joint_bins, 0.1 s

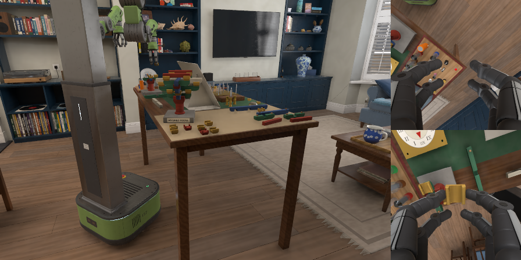R joints -31 5 72 32 124 141 -60, 501 53 1068, 0 -1 -100, -81 -58 0, 26, tips 18 -21 147, 18 21 147, -18 15 145, -18 -15 145. L joints 29 33 65 21 105 165 -13, 557 459 1201, 1 0 -100, -2 100 0, 43, tips 18 29 146, 18 -30 146, -18 -29 147, -18 29 146. Torso joints 835. Base. Camera -871 -1163 1158, 80 50 -33, 53 -85 -1

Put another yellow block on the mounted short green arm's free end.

119 137 113 129 135 119 135 22 128 128 128 128 128 128 128 128 128 128 128 128 128 128 128 128 128 128 128 88 128 128 128 128 128 128 128 128 128 128 128 128 128 128 128 128
